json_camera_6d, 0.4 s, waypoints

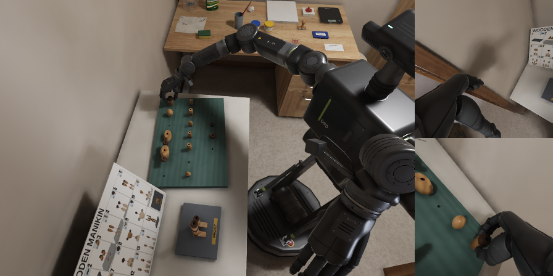R -195 -204 1321, -4 57 82, -96 21 -19, 21, tips 15 27 124, 24 64 125, 6 64 125, -10 40 58, -21 40 52. L 200 207 487, 1 55 83, 58 -68 44, 96, tips 15 12 123, 21 -106 124, 4 -106 125, -13 -107 122, -28 -104 102. Base. Camera 1050, -1 -55 -83
{"right": {"position": [-0.195, -0.204, 1.321], "rotation": [0.281, 0.796, -0.536, -0.959, 0.211, -0.189], "gripper": 0.021, "thumb": [0.015, 0.027, 0.124], "index": [0.024, 0.064, 0.125], "middle": [0.006, 0.064, 0.125], "ring": [-0.010, 0.040, 0.058], "little": [-0.021, 0.040, 0.052]}, "left": {"position": [0.200, 0.207, 0.487], "rotation": [-0.811, -0.480, 0.334, 0.585, -0.680, 0.442], "gripper": 0.096, "thumb": [0.015, 0.012, 0.123], "index": [0.021, -0.106, 0.124], "middle": [0.004, -0.106, 0.125], "ring": [-0.013, -0.107, 0.122], "little": [-0.028, -0.104, 0.102]}, "base": [0.000, 0.000, 0.000]}

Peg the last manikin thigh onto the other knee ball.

{"right": {"position": [-0.196, -0.219, 1.292], "rotation": [0.281, 0.796, -0.536, -0.959, 0.211, -0.189], "gripper": 0.007, "thumb": [0.017, 0.044, 0.119], "index": [0.023, 0.056, 0.123], "middle": [0.006, 0.058, 0.123], "ring": [-0.011, 0.041, 0.057], "little": [-0.021, 0.040, 0.052]}, "left": {"position": [0.199, 0.207, 0.487], "rotation": [-0.811, -0.481, 0.333, 0.584, -0.681, 0.441], "gripper": 0.096, "thumb": [0.015, 0.012, 0.123], "index": [0.021, -0.106, 0.124], "middle": [0.004, -0.106, 0.125], "ring": [-0.013, -0.107, 0.122], "little": [-0.028, -0.104, 0.102]}, "base": [0.000, 0.000, 0.000]}
